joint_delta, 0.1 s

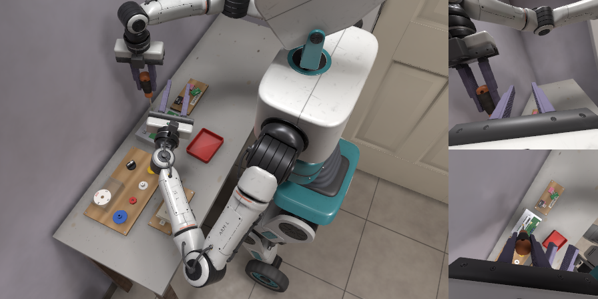R joints 98 -10 -82 50 89 -98 125, 525 81 1010, 5 0 -100, -90 -43 -5, 33. L joints 9 49 -26 122 -55 28 -84, 430 46 1018, 37 -93 5, -91 -37 -20, 46. Torso joints 347. Base. Camera -59 656 1887, 25 -47 -85, -88 -47 -1

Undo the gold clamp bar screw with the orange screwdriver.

R497501500502499502501468
